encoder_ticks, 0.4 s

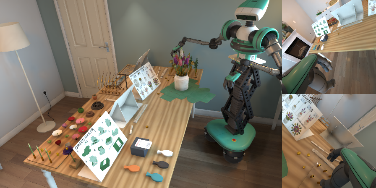R joints -5 45 37 79 40 -67 -2, 362 -684 260, -4 0 -100, 84 -54 -3, 63, tips 15 8 124, 24 86 125, 7 86 125, -10 40 66, -21 39 59. L joints -5 48 6 126 39 -79 23, 418 319 325, 0 0 -100, -100 0 0, 28, tips 15 -25 124, 24 -68 126, 6 -69 125, -10 -40 66, -21 -39 60. Torso joints 449. Base. Camera 1466 1471 1152, -24 -83 -50, -94 32 -9
1987,2564,2469,2947,2497,1285,2029,63,15,8,124,24,86,125,7,86,125,-10,40,66,-21,39,59,1992,2594,2114,3481,2495,1153,2308,28,15,-25,124,24,-68,126,6,-69,125,-10,-40,66,-21,-39,60,449,0,0,2048

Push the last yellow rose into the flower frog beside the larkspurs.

1861,2531,2642,2936,2578,1299,1887,64,15,7,124,24,86,125,7,86,125,-10,41,66,-21,40,59,1993,2594,2114,3481,2494,1153,2308,28,15,-25,124,24,-68,126,6,-69,125,-10,-41,66,-21,-39,60,449,0,0,2048
